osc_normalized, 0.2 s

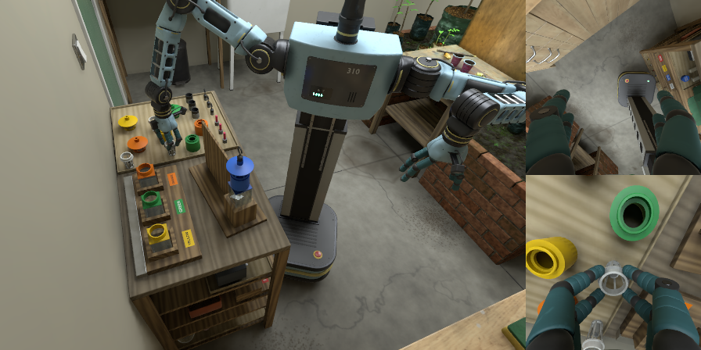R 152 -566 885, 0 0 -100, 58 81 0, 22, tips 19 -19 131, 19 20 131, -19 20 131, -19 -20 131. L 340 277 1109, 0 0 -100, 0 -100 0, 112, tips 19 66 131, 19 -66 131, -19 -66 131, -19 66 131. Base. Camera 984 -88 1708, -67 -9 -74, -19 98 5

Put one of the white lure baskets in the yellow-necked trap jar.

[-0.003, 0.001, -0.003, 0.000, 0.000, 0.000, 0.95, 0.000, 0.046, -0.024, 0.000, -0.071, -0.036, 0.000, -0.072, -0.037, 0.000, 0.074, -0.037, -0.001, 0.003, 0.000, 0.000, 0.000, 0.000, -1.00, 0.000, 0.000, 0.000, 0.000, 0.000, 0.000, 0.000, 0.000, 0.000, 0.000, 0.000, 0.000, 0.000, 0.000, 0.000]
